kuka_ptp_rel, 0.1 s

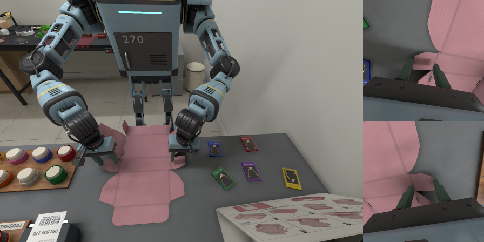R joints 81 24 -81 68 72 -74 44, 561 -149 797, 1 11 -99, -2 -99 -11, 50. L joints 76 20 -71 65 65 -79 39, 565 136 795, 0 -12 -99, -3 -99 12, 50. Torso joints 471. Base. Camera 941 86 1374, -71 9 -69, 10 99 3

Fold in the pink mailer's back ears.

R: PTP_REL {A1 -1.14, A2 0.21, A3 0.74, A4 -0.92, A5 0.90, A6 2.03, A7 -1.98}
L: PTP_REL {A1 -0.89, A2 -0.01, A3 0.54, A4 -1.32, A5 1.27, A6 1.74, A7 -1.77}
